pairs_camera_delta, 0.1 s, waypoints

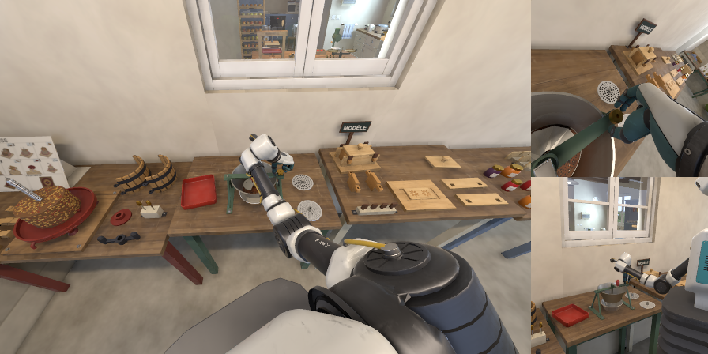R 69 -26 813, -1 68 73, 82 -42 40, 36, tips 15 21 125, 24 72 125, 6 72 125, -10 40 66, -22 40 59. Base. Head -29 47. Camera 760, 0 -69 -73

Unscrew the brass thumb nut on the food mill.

position x=-2 y=-1 z=+0 rotation rx=-0.7 ry=+16.1 rz=+16.1 thumb thumb_x=+0 thumb_y=+0 thumb_z=+0 index index_x=+0 index_y=+1 index_z=+0 middle middle_x=+0 middle_y=+0 middle_z=+0 ring ring_x=+0 ring_y=+0 ring_z=+0 little little_x=+0 little_y=+0 little_z=+0 | base forward=+0 left=+0 turn_left=+0.0 | head pan=+0.4 tilt=+0.1
